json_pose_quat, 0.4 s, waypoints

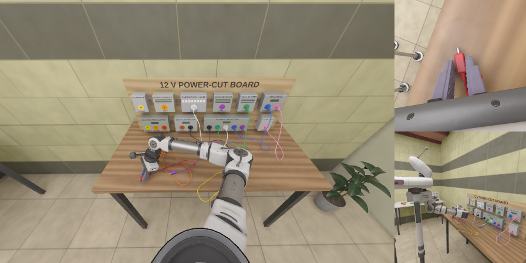R 606 301 817, -30 40 -86, 80 60 0, 17. Base. Camera 255 5 1438, 76 4 -65, 6 -100 0
{"arm": {"position": [0.606, 0.301, 0.817], "rotation": [0.233, -0.430, -0.864, -0.118], "gripper": 0.017}, "base": [0.000, 0.000, 0.000]}

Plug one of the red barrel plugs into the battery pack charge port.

{"arm": {"position": [0.606, 0.301, 0.827], "gripper": 0.000}}
